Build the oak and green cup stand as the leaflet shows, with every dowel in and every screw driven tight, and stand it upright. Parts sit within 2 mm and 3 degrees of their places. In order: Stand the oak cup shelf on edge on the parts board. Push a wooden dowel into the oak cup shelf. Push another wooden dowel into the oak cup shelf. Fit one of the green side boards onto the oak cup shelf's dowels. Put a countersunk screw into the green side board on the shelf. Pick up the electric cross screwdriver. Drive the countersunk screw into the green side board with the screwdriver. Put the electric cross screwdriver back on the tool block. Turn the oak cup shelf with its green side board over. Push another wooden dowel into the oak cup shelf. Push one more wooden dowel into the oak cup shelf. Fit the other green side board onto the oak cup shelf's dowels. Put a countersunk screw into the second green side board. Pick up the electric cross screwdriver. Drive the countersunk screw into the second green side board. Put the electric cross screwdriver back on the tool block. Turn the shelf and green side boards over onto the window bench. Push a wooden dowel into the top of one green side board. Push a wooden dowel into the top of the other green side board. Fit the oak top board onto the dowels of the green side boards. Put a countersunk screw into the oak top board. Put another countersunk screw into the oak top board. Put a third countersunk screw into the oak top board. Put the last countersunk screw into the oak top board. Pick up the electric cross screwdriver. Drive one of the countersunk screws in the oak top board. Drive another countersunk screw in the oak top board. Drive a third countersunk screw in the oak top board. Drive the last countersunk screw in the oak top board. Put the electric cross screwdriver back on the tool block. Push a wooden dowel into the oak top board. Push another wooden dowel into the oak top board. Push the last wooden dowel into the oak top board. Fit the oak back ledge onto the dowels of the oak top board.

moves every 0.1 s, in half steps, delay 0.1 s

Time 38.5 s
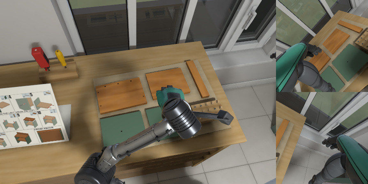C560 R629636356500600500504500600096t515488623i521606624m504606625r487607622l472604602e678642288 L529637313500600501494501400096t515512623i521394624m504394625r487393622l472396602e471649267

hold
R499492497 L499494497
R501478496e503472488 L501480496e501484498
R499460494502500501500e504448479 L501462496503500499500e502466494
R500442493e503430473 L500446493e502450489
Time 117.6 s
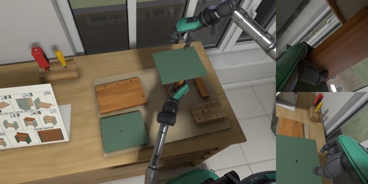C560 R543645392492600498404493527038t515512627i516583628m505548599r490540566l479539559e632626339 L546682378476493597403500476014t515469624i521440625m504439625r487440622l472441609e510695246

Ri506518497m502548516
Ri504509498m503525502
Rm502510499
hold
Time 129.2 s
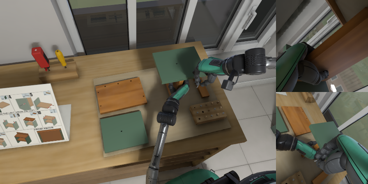C560 R560649351500600500425500566001t515538624i523552626m507555625r491540565l478539558e662626339 L546682378476493597403500476014t515469624i521440626m504439625r488440622l472441610e511696246

R453434560
R456452564
R458482575
R462506583
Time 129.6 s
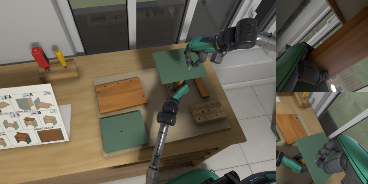C560 R550637363501600499425501566001t515538624i523552626m507555625r491540565l478539558e649619340 L546682378476493597403500476014t515469624i521440626m504439625r488440622l472441610e511696246

R469528580
R475540567
R484548542
R492546519e503514502
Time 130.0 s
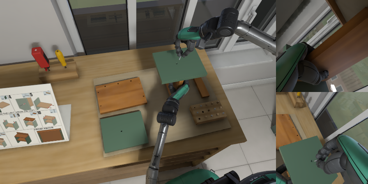C560 R543643378501600499425501566001t515538624i523552626m507555625r491540565l478539558e639622339 L546682378476493597403500476014t515469624i521440626m504439625r488440622l472441610e511696246

R499532504e511508502
R502510501
hold
hold
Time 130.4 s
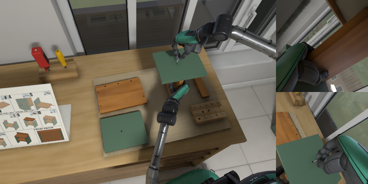C560 R543648380500600500425500566001t515538624i523552626m507555625r491540565l478539558e640624340 L546682378476493597403500476014t515469624i521440626m504439625r488440622l472441610e511696246

R500500500
hold
hold
R500502500
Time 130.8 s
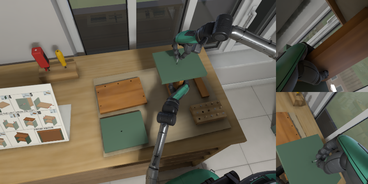C560 R543648380500600500425500567001t515538624i523552626m507555625r491540565l478539558e640624340 L546682378476493597403500476014t515469624i521440626m504439625r488440622l472441610e511696246

R499506497
R499508497
R499508497
R499508497
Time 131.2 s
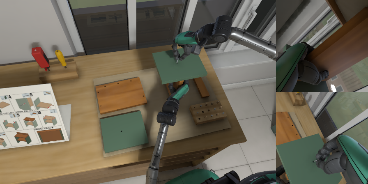C560 R543649379500600500425500567001t515538624i523552626m507555625r491540565l478539558e640624340 L546682378476493597403500476014t515469624i521440626m504439625r488440622l472441610e511696246

R500508500
R500508500
R502508501
R500506500
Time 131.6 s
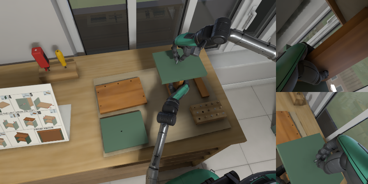C560 R543651379500600500425500567001t515538624i523552626m507555625r491540565l478539558e640625340 L546682378476493597403500476014t515469624i521440626m504439625r488440622l472441610e511696246

hold
hold
hold
R500506500
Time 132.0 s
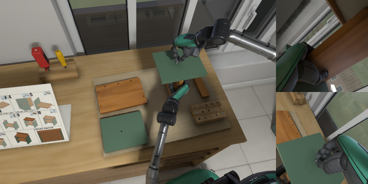C560 R543652379500600500425500567001t515538624i523552626m507555625r491540565l478539558e640625340 L546682378476493597403500476014t515469624i521440626m504439625r488440622l472441610e511696246

R501512503
R501516503
R501514503
Rt500501500
